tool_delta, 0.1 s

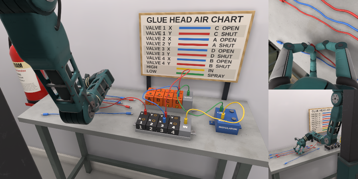R -299 512 786, -41 89 19, 84 45 -29, 7, tips 0 -6 132, 14 8 136, -12 7 136. Base. Camera 534, -3 48 87, 100 5 0

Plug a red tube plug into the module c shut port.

R509502454490516488493t500501500i490494493m511494492 B500500500
